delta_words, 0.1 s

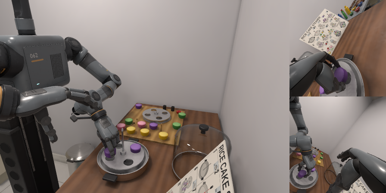R -183 212 391, 35 86 37, 60 -50 62, 96, tips 17 -13 122, 29 106 123, 6 107 125, -18 107 121. L -136 460 591, 14 99 8, -66 3 75, 28, tips 16 -16 124, 26 -74 125, 6 -45 63, -13 -42 57. Base. Camera 544, 0 35 94, 100 -1 0

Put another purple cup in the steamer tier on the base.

R right 0 L down 2 tipaway 0 close 15t502489499i499511498m500500500r500500500 B500500500
